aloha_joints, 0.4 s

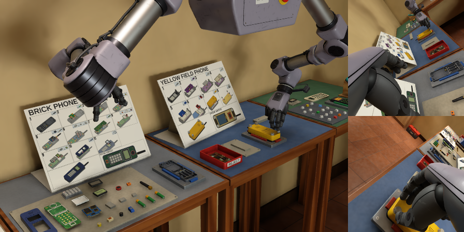R joints -23 41 87 79 -77 -117, 188 -430 72, 2 0 -100, -20 98 0, 22, tips 15 28 124, 22 66 125, 5 65 126, -11 40 66, -27 38 59. L joints -18 53 125 90 -68 -58, 320 281 289, 0 -17 -99, -18 97 -17, 96, tips 15 12 123, 26 -105 124, 5 -106 125, -16 -106 122, -40 -102 103. Torso joints 731. Base. Camera -832 924 767, 73 -58 -36, -63 -78 -3
[-0.311, 0.931, 2.181, 1.563, -1.190, -1.015, 1.00, 0.015, 0.012, 0.123, 0.026, -0.105, 0.124, 0.005, -0.106, 0.125, -0.016, -0.106, 0.122, -0.040, -0.102, 0.103, -0.395, 0.718, 1.515, 1.381, -1.349, -2.037, 0.23, 0.015, 0.028, 0.124, 0.022, 0.066, 0.125, 0.005, 0.065, 0.126, -0.011, 0.040, 0.066, -0.027, 0.038, 0.059, 0.731, 0.000, 0.000, 0.000]

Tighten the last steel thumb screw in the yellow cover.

[-0.311, 0.932, 2.181, 1.565, -1.189, -1.016, 1.00, 0.015, 0.012, 0.123, 0.026, -0.105, 0.124, 0.005, -0.106, 0.125, -0.016, -0.106, 0.122, -0.040, -0.102, 0.103, -0.187, 0.441, 1.427, 0.681, -1.856, -2.782, 0.23, 0.015, 0.028, 0.124, 0.022, 0.066, 0.125, 0.005, 0.065, 0.126, -0.011, 0.040, 0.066, -0.027, 0.038, 0.058, 0.731, 0.000, 0.000, 0.000]
